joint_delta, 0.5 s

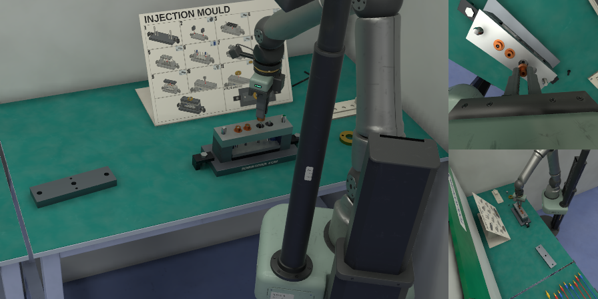R joints -22 15 18 119 -6 48 -31, 375 251 139, 0 -1 -100, 96 -27 0, 13. Torso joints 469. Base. Camera -1151 245 1173, 79 5 -61, 11 -99 7

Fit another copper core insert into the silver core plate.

R500506499504498490501487
